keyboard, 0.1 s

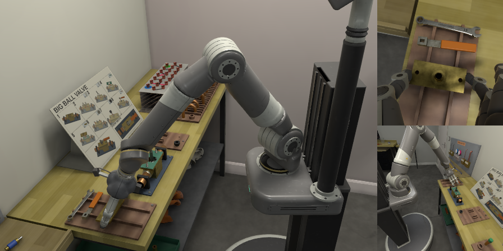R -311 902 949, -41 91 8, 16 -2 99, 113, tips 0 -72 177, 30 116 165, 0 64 178, -30 113 167. Base. Camera 932, -2 52 85, 100 4 0

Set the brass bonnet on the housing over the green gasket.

> r7 x15 thumb 0 -3 0 index 0 -2 1 middle 0 4 0 ring 0 -1 1
